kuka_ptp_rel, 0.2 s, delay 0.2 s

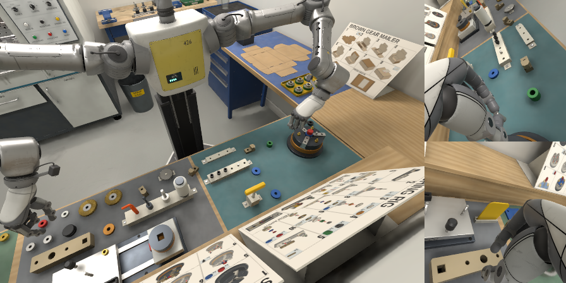R joints 48 112 -68 106 -112 49 -109, 474 -614 170, 0 1 -100, 71 -70 0, 10, tips 16 33 135, 17 71 136, 7 47 81, -11 43 71. L joints 71 86 -81 115 125 -47 -58, 529 326 129, 0 0 -100, -10 99 0, 0, tips 18 -42 123, 19 -62 123, 7 -48 70, -11 -45 62. Torso joints 769. Camera 897 -240 732, -60 27 -75, 47 88 -6

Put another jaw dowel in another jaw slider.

R: PTP_REL {A1 -0.04, A2 0.00, A3 -0.04, A4 -0.02, A5 -0.02, A6 -0.08, A7 0.02}
R: GRIP(10.6)
L: PTP_REL {A1 -1.21, A2 -0.55, A3 0.27, A4 -3.36, A5 1.45, A6 -2.69, A7 -5.17}
